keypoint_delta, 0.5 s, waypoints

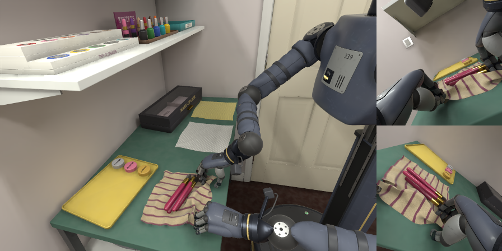R 46 544 524, -9 100 1, -92 -9 39, 33, tips 15 23 124, 21 71 126, 4 70 125, -13 71 122, -28 73 110. L 7 533 373, -56 75 34, 76 63 -15, 0, tips 14 -42 124, 22 -47 124, 4 -46 125, -13 -47 122, -27 -49 109. Base. Camera 1021, -3 50 87, 100 6 0

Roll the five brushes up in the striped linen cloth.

R524485495469505492439479490t500493500i500507500m500507500r500507500l500507500 L488489487521503520521504525t504476489i498512494m501506497r500500500l500500500 B500500500
